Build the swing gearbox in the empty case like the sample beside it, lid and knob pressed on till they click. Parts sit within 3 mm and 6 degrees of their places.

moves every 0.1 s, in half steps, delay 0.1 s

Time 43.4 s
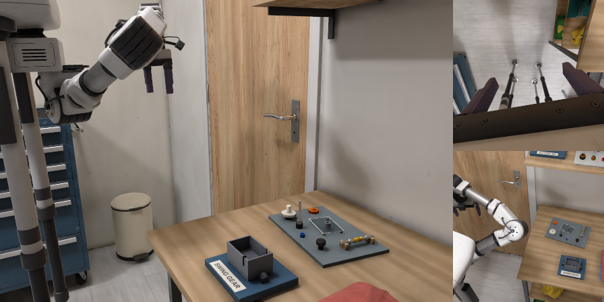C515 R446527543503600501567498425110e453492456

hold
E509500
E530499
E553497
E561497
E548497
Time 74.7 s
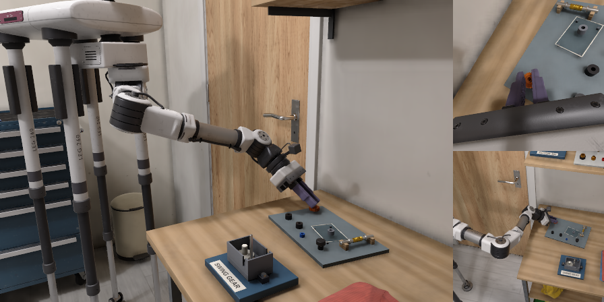C515 R560599483565564459447500415013e440532477

hold
hold
hold
R499476499
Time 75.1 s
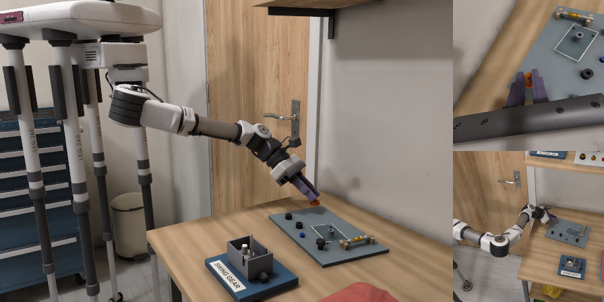C515 R560595483565565459447500415013e440530477

R496452493
R485432478500504500500
R473430458500510500500e466450495
R458444433500516500500e457454496
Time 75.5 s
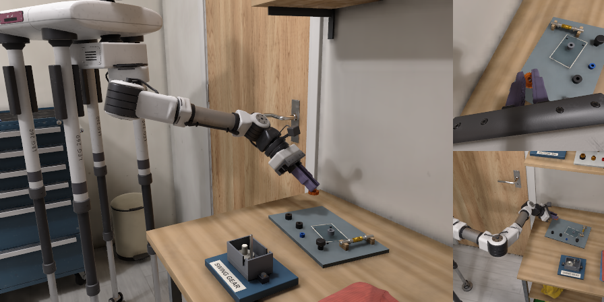C515 R558585480564564458445500416013e437525476

R448464418500520500500e450468494
R441484408500522500500e447484494
R439488404499522499500
R439494404499522501500
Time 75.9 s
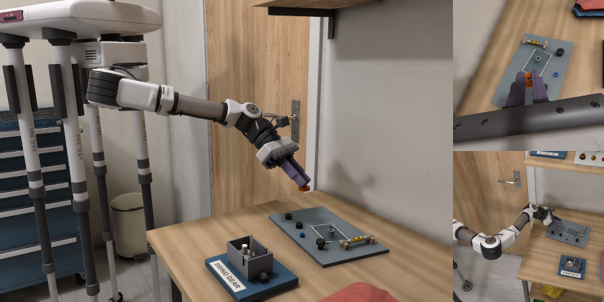C515 R548579463558564450434501425013e428518475

R439494404499522501500e458494498
R439494404500522500500e459492500
R438492406499522499500e459496500
R439492404500522500500e463496501
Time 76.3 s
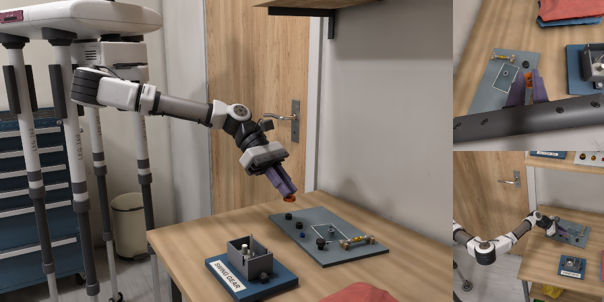C515 R535577444550564442424500435013e418517475

R441492405500522500500e472498501
R441492405500522500500e473496502
R442494413500520500500e479496502
R457506435500516500500
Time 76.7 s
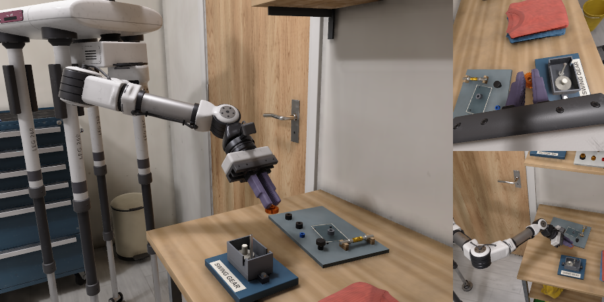C515 R525576427541564435416500446013e412516475

R475516460
R490516482497504500500
hold
hold
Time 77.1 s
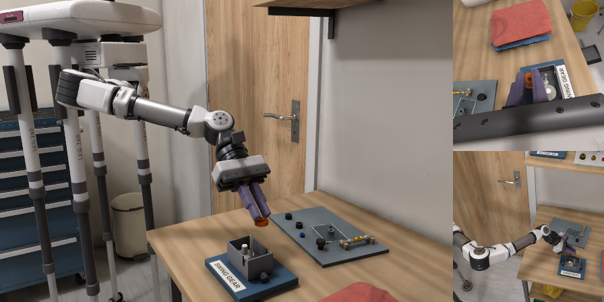C515 R518578417536564432412500453013e410518475

hold
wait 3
R490500488
R478502477
R472502468
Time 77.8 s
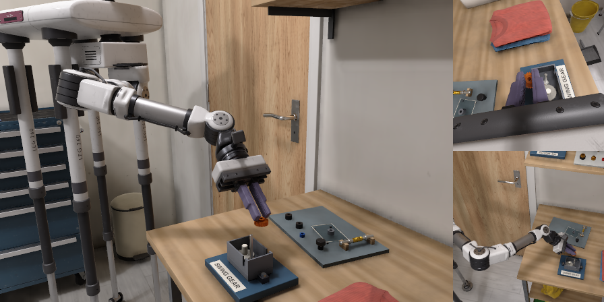C515 R518578416536564432412500453013e410518475

R477502472
R484504482
R493508493
R500508500
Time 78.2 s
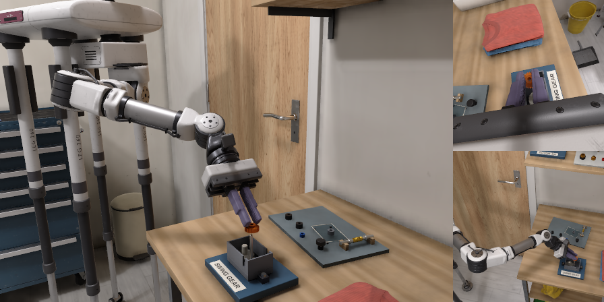C515 R513579411536564432412500453013e406519475

R501508501
R501510501
R500514500
hold
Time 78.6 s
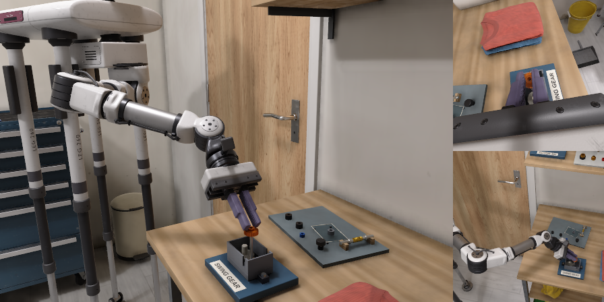C515 R513580411536564432412500453013e406520475

hold
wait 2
R500500500
R500508500
R500524500
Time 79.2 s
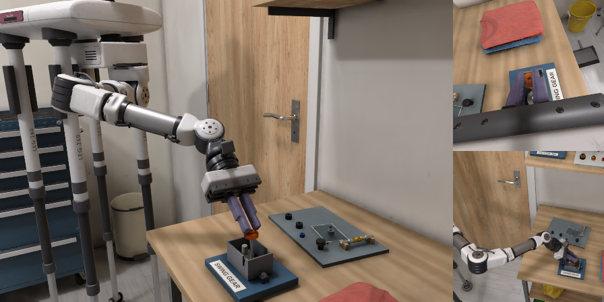C515 R513582411536564432412500453013e406521475

R500538500e508518497
R500546500501500499500
R500540500
R499530499
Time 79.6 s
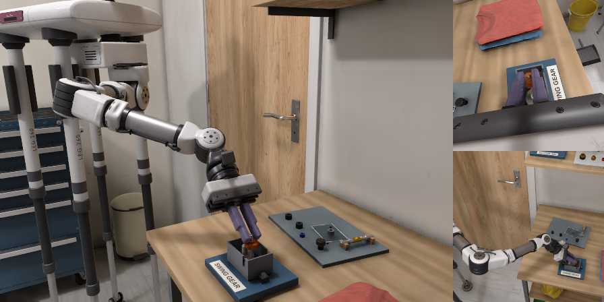C515 R513588411536564432412500453013e407524474

R500518500
R500514500
R500510500
hold
